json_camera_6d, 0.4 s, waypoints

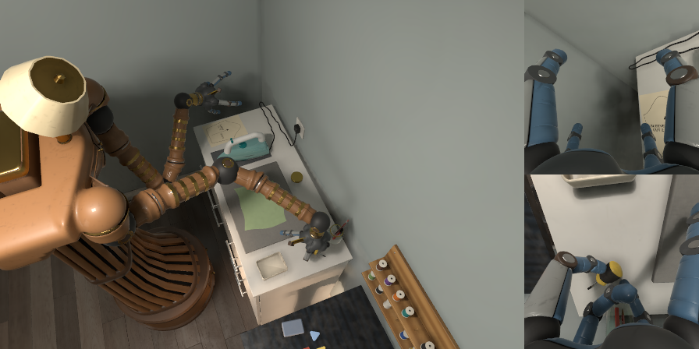R 223 332 1629, 1 53 85, 45 -76 47, 41, tips 0 -26 170, 147 0 157, 0 35 179, 26 0 114. L -202 -418 1859, 56 -31 77, 77 54 -34, 195, tips 0 110 179, 110 0 179, 0 -110 179, -110 0 179. Camera 1586, -1 -53 -85
{"right": {"position": [0.223, 0.332, 1.629], "rotation": [-0.893, -0.380, 0.241, 0.450, -0.761, 0.467], "gripper": 0.041, "thumb": [0.000, -0.026, 0.170], "index": [0.147, 0.000, 0.157], "middle": [0.000, 0.035, 0.179], "ring": [0.026, 0.000, 0.114]}, "left": {"position": [-0.202, -0.418, 1.859], "rotation": [0.309, -0.787, -0.534, 0.771, 0.537, -0.344], "gripper": 0.195, "thumb": [0.000, 0.110, 0.179], "index": [0.110, 0.000, 0.179], "middle": [0.000, -0.110, 0.179], "ring": [-0.110, 0.000, 0.179]}}

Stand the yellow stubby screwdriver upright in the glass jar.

{"right": {"position": [0.225, 0.331, 1.633], "rotation": [-0.900, -0.367, 0.237, 0.436, -0.769, 0.468], "gripper": 0.041, "thumb": [0.000, -0.025, 0.172], "index": [0.147, 0.000, 0.157], "middle": [0.000, 0.034, 0.179], "ring": [0.026, 0.000, 0.114]}, "left": {"position": [-0.202, -0.418, 1.859], "rotation": [0.309, -0.787, -0.535, 0.771, 0.537, -0.344], "gripper": 0.195, "thumb": [0.000, 0.110, 0.179], "index": [0.110, 0.000, 0.179], "middle": [0.000, -0.110, 0.179], "ring": [-0.110, 0.000, 0.179]}}
